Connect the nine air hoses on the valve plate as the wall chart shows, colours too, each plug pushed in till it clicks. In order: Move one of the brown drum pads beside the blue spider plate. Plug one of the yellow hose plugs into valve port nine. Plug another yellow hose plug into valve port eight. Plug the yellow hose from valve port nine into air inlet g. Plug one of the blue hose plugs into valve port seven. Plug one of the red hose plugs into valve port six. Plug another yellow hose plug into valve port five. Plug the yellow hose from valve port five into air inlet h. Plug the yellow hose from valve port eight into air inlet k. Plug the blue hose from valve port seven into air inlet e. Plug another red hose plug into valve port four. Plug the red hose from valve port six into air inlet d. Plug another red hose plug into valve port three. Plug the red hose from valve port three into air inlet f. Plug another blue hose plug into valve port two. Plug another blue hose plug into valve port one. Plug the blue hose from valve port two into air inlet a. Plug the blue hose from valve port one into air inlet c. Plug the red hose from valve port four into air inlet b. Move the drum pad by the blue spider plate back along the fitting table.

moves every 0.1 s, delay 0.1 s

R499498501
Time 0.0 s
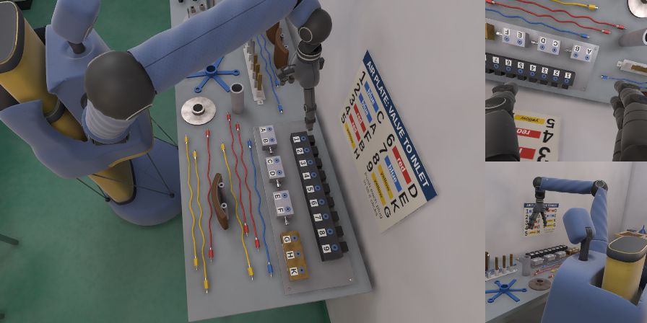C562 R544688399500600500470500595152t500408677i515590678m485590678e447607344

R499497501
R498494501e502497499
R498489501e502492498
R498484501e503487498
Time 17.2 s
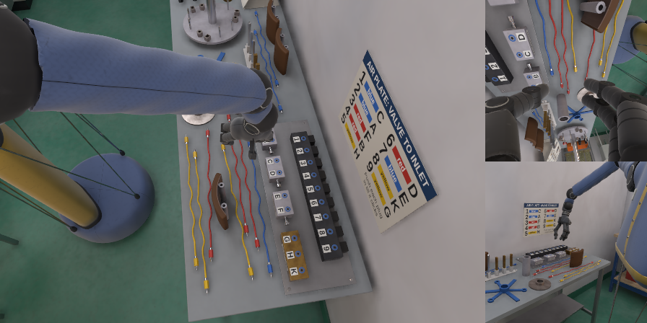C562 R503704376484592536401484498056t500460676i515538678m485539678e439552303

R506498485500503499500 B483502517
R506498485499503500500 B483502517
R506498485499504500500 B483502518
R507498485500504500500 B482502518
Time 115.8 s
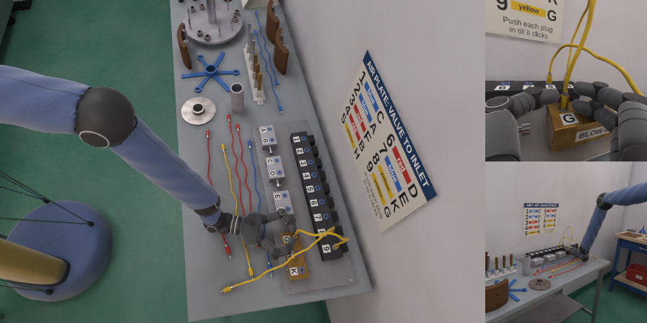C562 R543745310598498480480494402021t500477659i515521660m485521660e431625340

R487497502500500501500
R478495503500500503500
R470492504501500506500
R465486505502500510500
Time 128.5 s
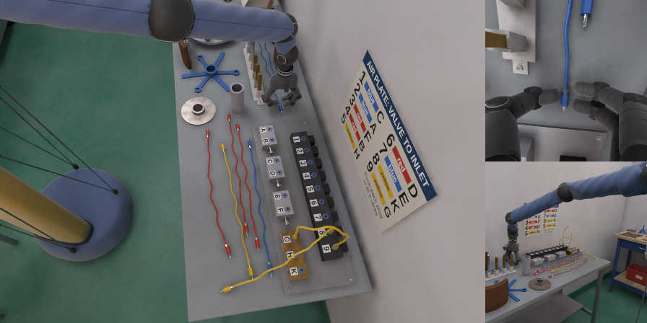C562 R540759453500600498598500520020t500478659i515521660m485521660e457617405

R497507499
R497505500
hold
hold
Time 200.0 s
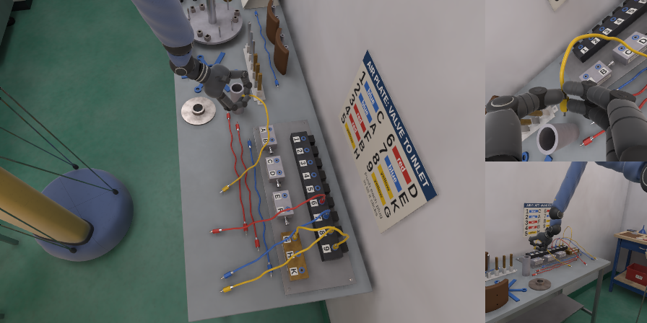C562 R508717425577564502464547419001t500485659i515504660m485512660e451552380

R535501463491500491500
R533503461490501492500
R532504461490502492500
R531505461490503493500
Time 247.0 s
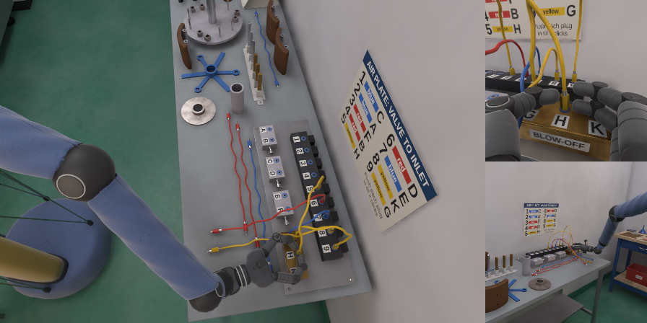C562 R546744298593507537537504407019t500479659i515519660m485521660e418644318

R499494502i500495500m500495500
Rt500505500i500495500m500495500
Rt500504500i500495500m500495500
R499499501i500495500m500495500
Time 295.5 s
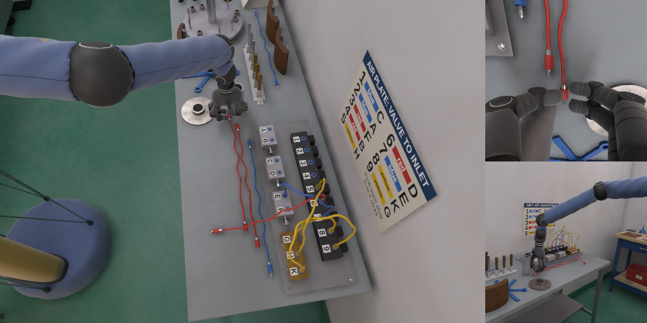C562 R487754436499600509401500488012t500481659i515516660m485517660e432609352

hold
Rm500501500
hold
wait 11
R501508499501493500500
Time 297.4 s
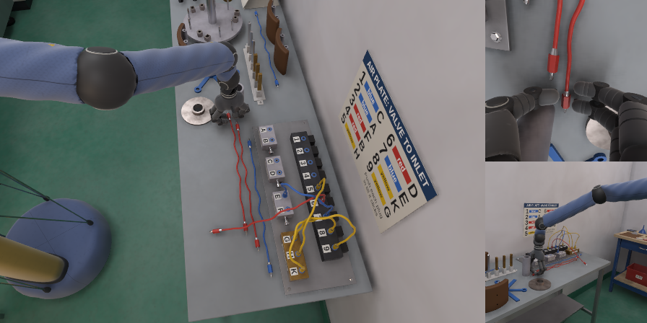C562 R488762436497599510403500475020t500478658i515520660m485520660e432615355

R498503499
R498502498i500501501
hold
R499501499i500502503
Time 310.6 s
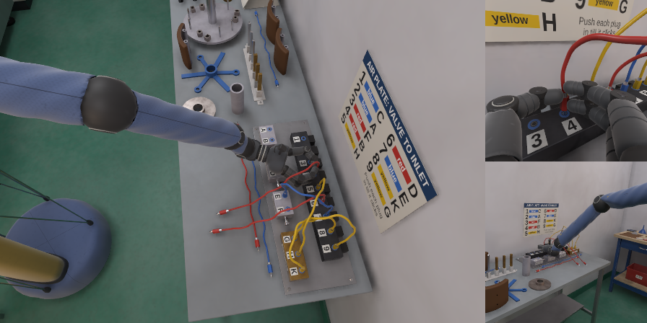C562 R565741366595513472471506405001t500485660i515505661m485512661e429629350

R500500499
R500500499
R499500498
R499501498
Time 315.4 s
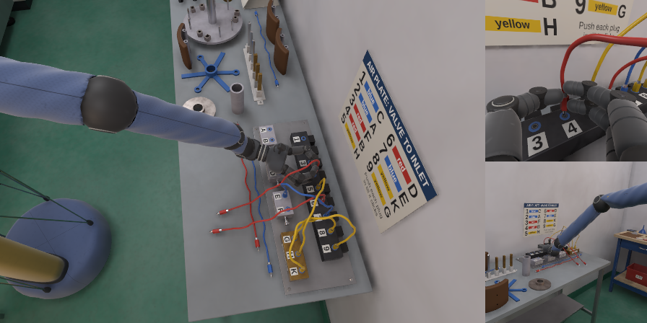C562 R565740366595511472471506404001t500485660i515505661m485512661e429629350

hold
R499499498
R500500498501500500500
R500500499
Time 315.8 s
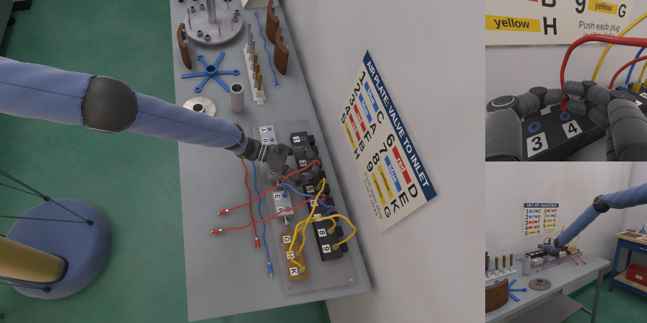C562 R565740366595511472471506405002t500485660i515505661m485512661e428630350

R500500499
R500501499
R499501499
R499500498
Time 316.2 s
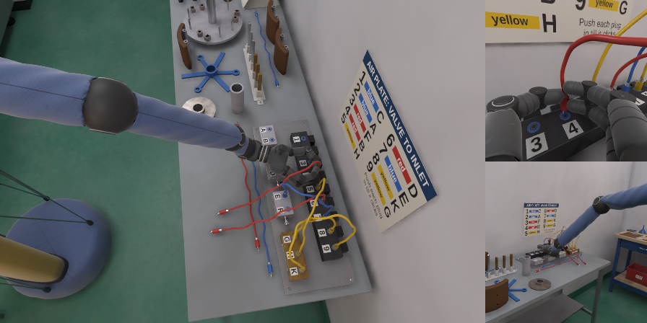C562 R566742366595511472471506405002t500485660i515505661m485512661e428631351

R499500498
R498500499
R498500499t500507496i500495497m500494497
R498501499t500508496i500494497
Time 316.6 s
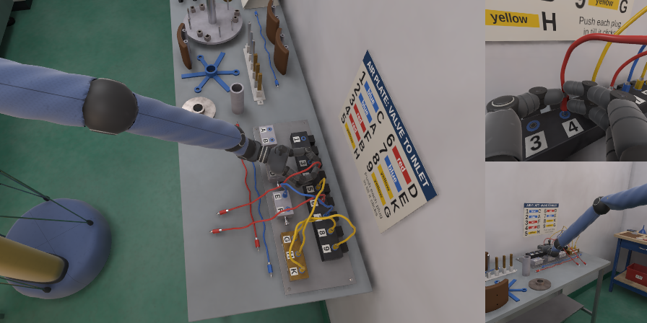C562 R566742366595511472471506405002t500484660i515505661m485512661e428632351

R498502499t500509494m500493496
Rt500510494i500493496m500492496
Rt500511494i500492496
Rt500511493i500492495m500491495
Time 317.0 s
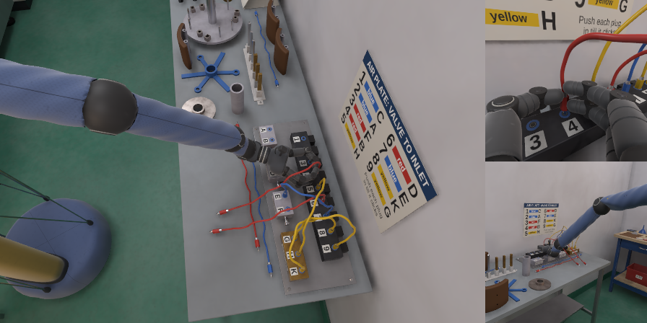C562 R566743366595511472471507405001t500485660i515505661m485512661e427633351

hold
Ri500492495
hold
R497498499
R496494499
R496492500
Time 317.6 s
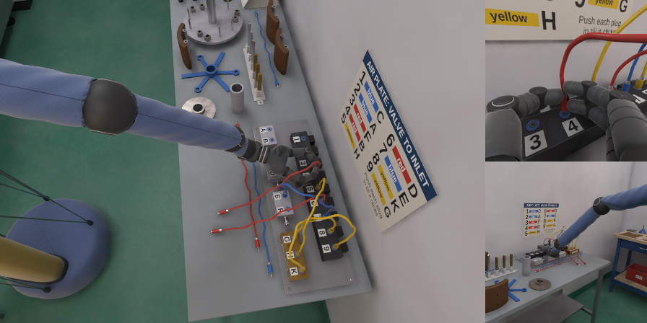C562 R566742366595511472471507405001t500485660i515504661m485512661e428633351

R496490500t500509495i500494497m500493496
Rt500506497i500496498m500495498
Rt500506496
hold
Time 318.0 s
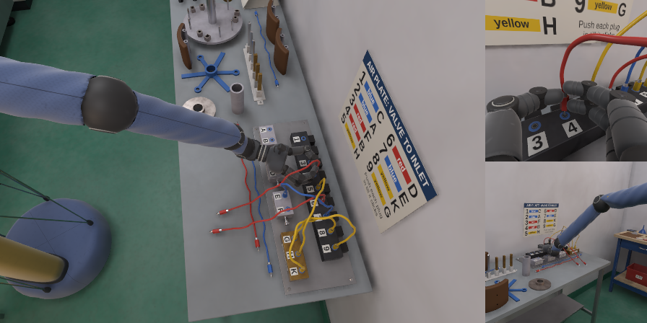C562 R565740366595511472471506405001t500485660i515504661m485512661e429629350

hold
hold
R500498499501500501500
R500499498502500502500
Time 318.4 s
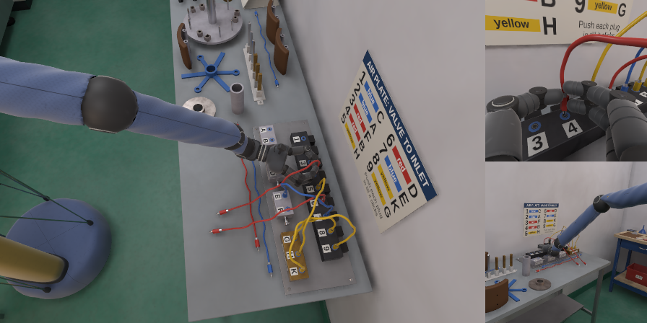C562 R565740366595511472471507405001t500484660i515504661m485512661e428629350

R500500498
R500501499
R500501499
R500500499
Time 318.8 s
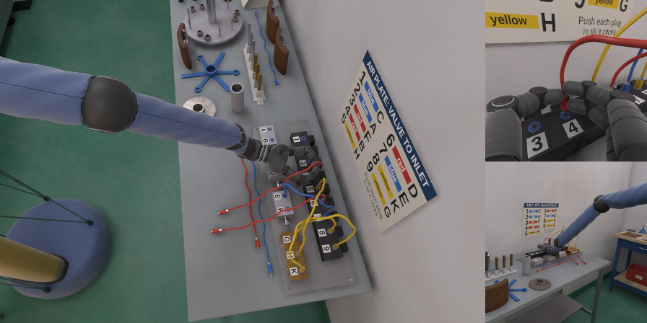C562 R566741366595513472471508405001t500484660i515504661m485512661e428630350

R499500499
hold
R498500498
R498501498
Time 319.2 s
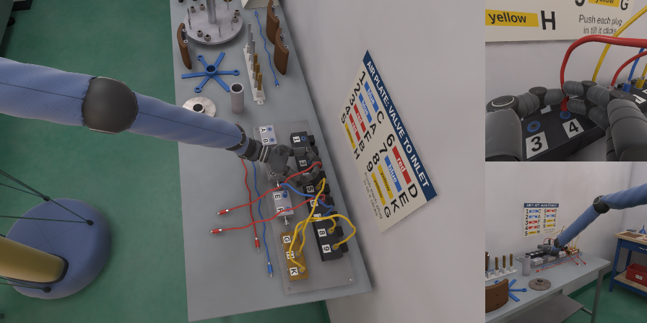C562 R566742366595513472471508405002t500484660i515504661m485512661e428630350

R498501499t500507496m500494497
R498502499t500508496i500495497
Rt500509495i500494496m500493496
Rt500510494i500493496m500492496
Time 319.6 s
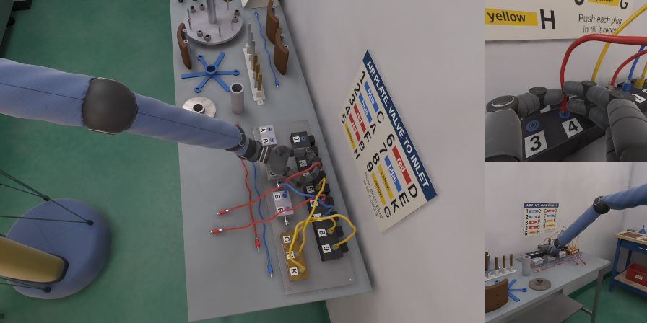C562 R566743366595513472471508405001t500484660i515504661m485512661e428632351

Rt500511493i500492495
Rt500512493m500491495
hold
R497498500
R496495500
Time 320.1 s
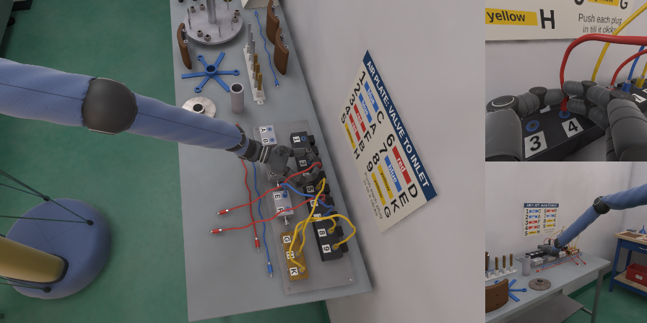C562 R566743366595513472471508405001t500485660i515504661m485512661e428632351

R496492499
R496490499t500509495i500494497m500493496
Rt500506496i500496497m500495497
R499495499500501500500
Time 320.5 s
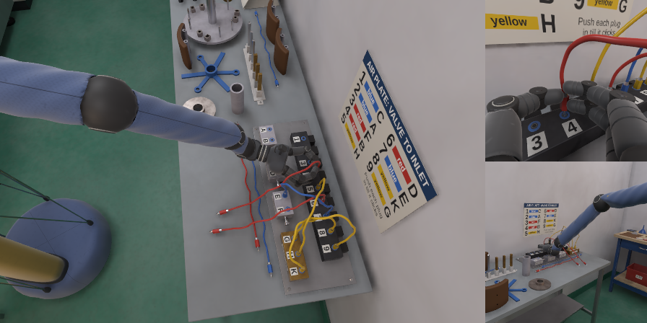C562 R565740366595513472471508405001t500485660i515504661m485512661e429628350

hold
hold
R498497499498500498500
R497497500496499495500
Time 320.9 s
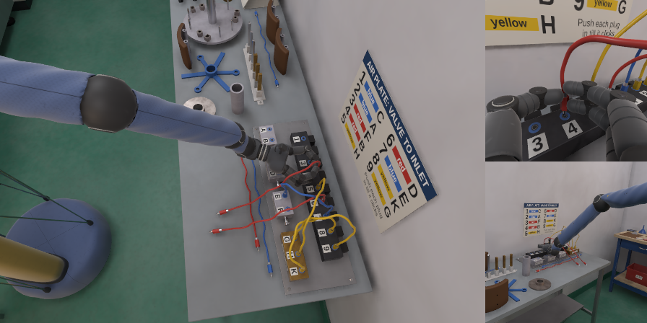C562 R565740366595513471470507405001t500485660i515505660m485512661e429628350

R497498500496499494500
R497498500496500495500
R497498500497500497500
R498497499499500498500
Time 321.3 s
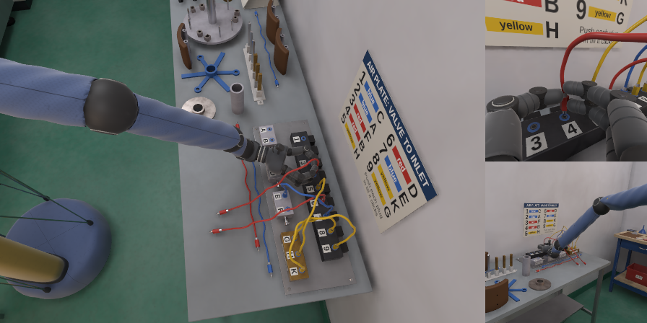C562 R565740367596505471471503404001t500485660i515505660m485512661e428633351

hold
hold
hold
hold
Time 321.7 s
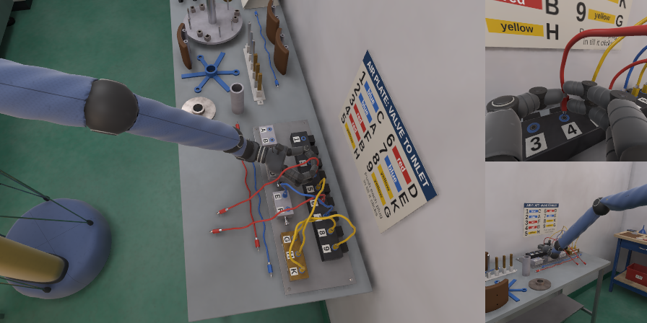C562 R565740366596503471471503404001t500485660i515505660m485512661e427634352

R498499499
R497499499499500500500
R498500499
R500501499
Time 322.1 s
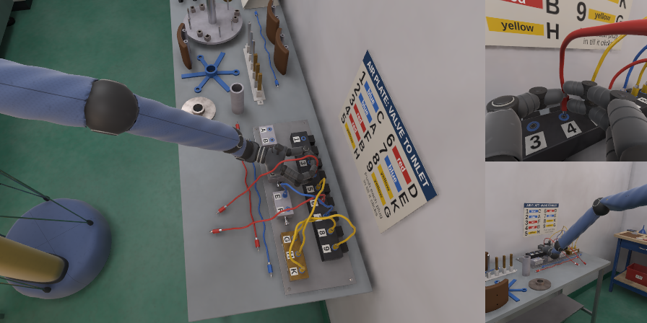C562 R565740367596503471471502404001t500485660i515505660m485512661e427634352

R500501499
R499500499
R499499499
R499500499
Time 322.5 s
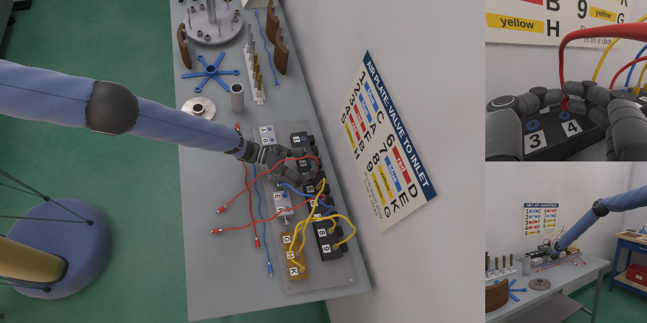C562 R565741367596503471471502404001t500485660i515504660m485512661e427636353

hold
R498499498
R498500498
R498501499t500507496i500495498m500494497
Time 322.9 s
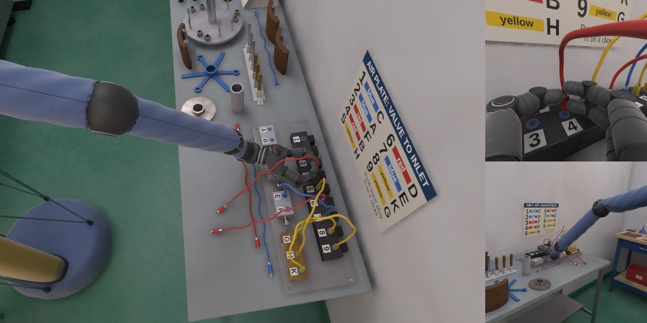C562 R565742366596503471471502404001t500484660i515505660m485512661e426637353

Rt500508495i500494497
Rt500509495m500493497
Rt500510494i500493496m500492496
Rt500511494i500492496m500491496
Rt500514491i500490494m500489494
R498501499500500501500t500519487i500486491m500485491
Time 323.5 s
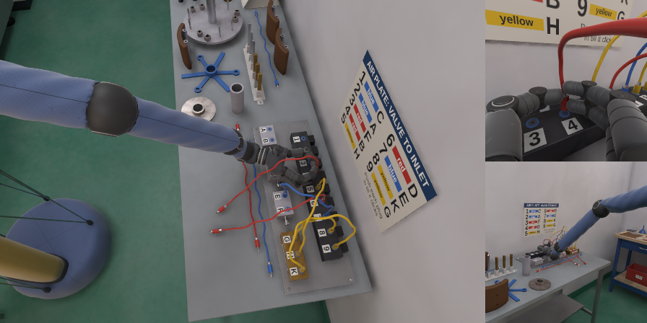C562 R565742366596503471471502404001t500484660i515504660m485512661e426637353

R498503499t500520486i500485490m500484490
R497506499500500502500m500483490
R496508499t500520486
R496508500500500503500
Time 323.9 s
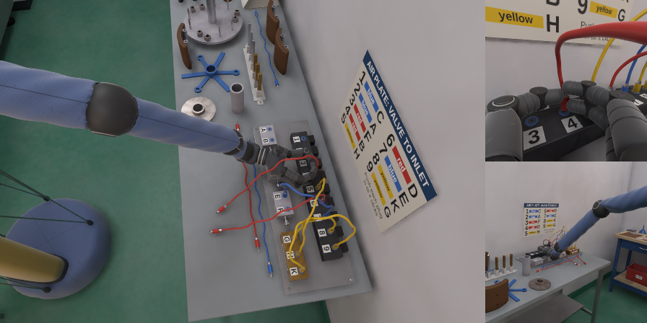C562 R565743366596504471471502404000t500485660i515503660m485512661e426638353

R495510500t500521486
hold
Ri500485490
hold
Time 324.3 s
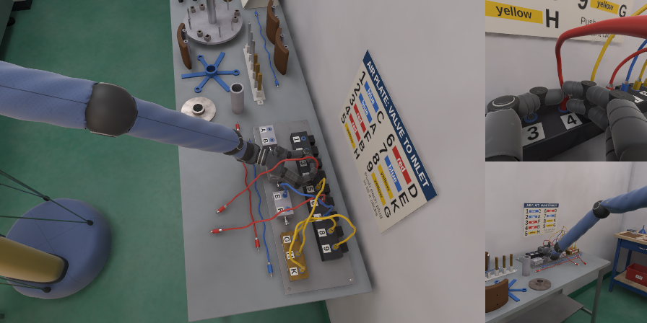C562 R565745366596506471471501404000t500485660i515504660m485511661e426639354

hold
hold
R497501500500499499500
R499497499500499497500
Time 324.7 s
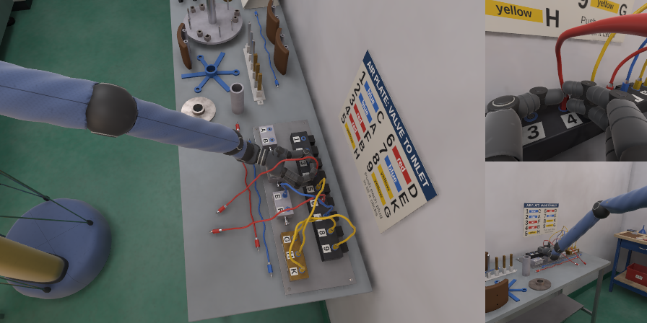C562 R565745366596505471471502404000t500485660i515504660m485511661e426639354

R499496499500500498500
R499497499
R498498499t500514490i500492494m500489493
R498500499t500502497i500506498m500500497
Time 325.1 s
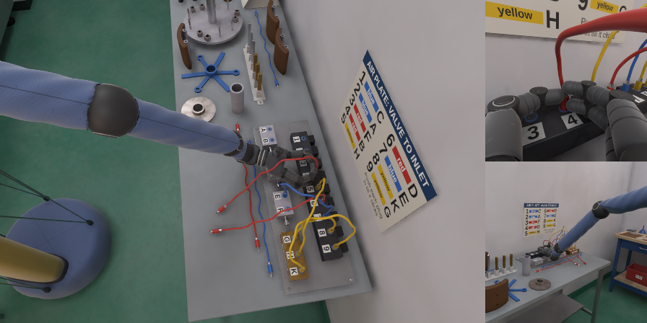C562 R565745366596504472471502404000t500485660i515504660m485511661e426639354

Rt500493500i500516500m500508499
Rt500492500i500516500m500509499
Rt500492500i500513501m500509500
R497499499t500497499i500505500m500504500
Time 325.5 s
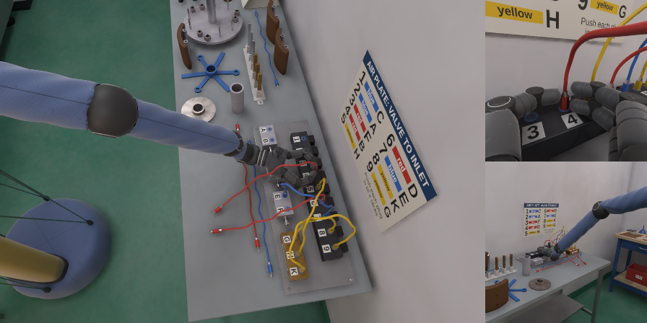C562 R565745366596504472471502404017t500479660i515518660m485518660e425639354

R492499500
R486499502t500501499
R477496504501500501500
R470493506502500505500m500500501
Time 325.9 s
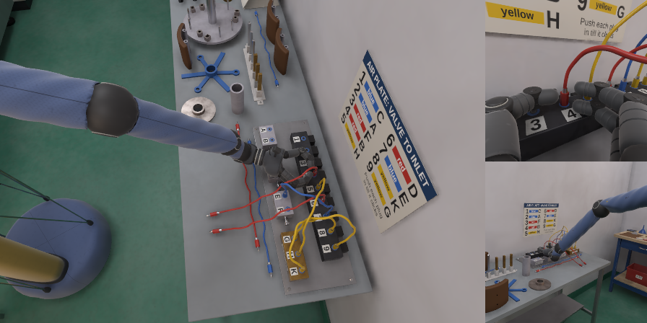C562 R561745367596505472472502404021t500478658i515521660m485521660e426637353

R465486507502501509500
R465482508503501512500
R478486505502501508500
R492493501501501503500
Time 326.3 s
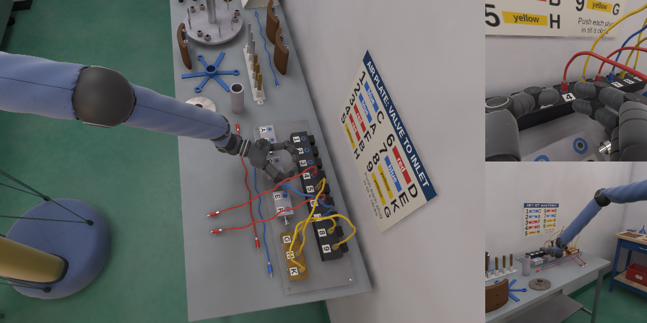C562 R548740371594519473472502404021t500478658i515521660m485521661e431619347

hold
hold
hold
R488485502499501502500
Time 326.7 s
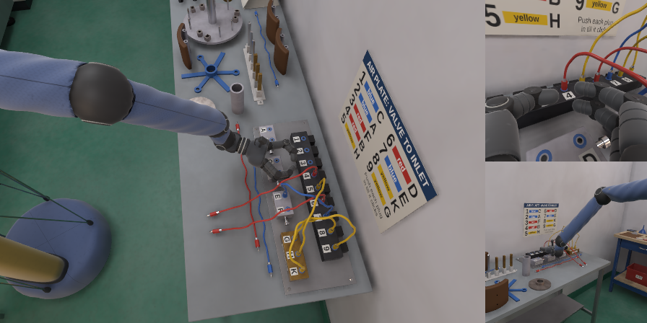C562 R547741371594521472471502404021t500478658i515521660m485521661e431617346

R477474505498502505500
R472469505498503507500
R470471503498504509500
R468473496498504512500
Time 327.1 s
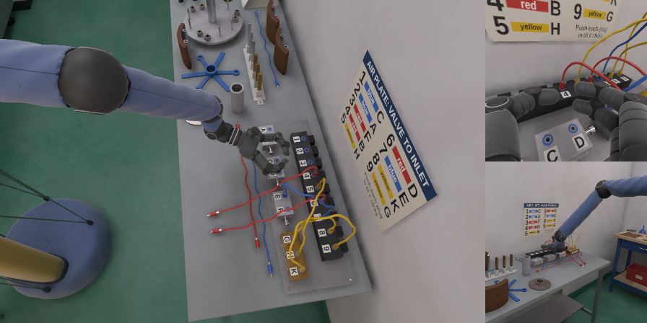C562 R538731374591528470469497405021t500478658i515521660m485521661e432606345

R464477489498503515500
R462482479498502518500
R462488472498501521500
R462492467499500523500
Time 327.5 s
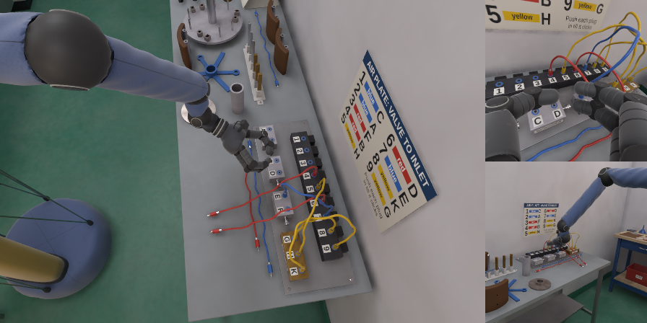C562 R522724368582547467469487406021t500478658i515521660m485521661e433587342

R463495466499499523500
R464498464500498523500
R464501464501497523500
R464503464503496522500e490465492
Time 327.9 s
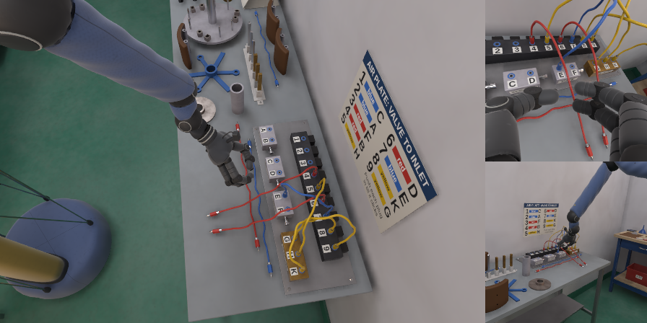C562 R506723353564570469478478405021t500478658i515521660m485521661e429563340

R463505464504495520500e491472492
R463508464506494519500e492477493
R464510464507494518500e493483492
R465511465508493516500
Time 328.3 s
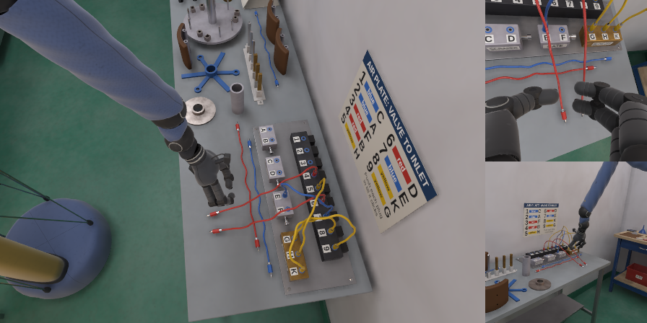C562 R488729337541589480494480402021t500478658i515521660m485521661e424546336

R465513466508492515500
R466515467509492514500
R468517469509493514500
R473522473508494512500
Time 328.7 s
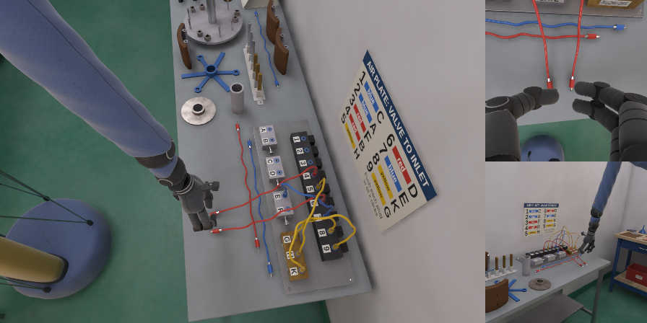C562 R473736324524597495508492401021t500478658i515521660m485521661e423545333

R479527478506494510500
R487530487504496507500
R495528495502498504500
R498516499
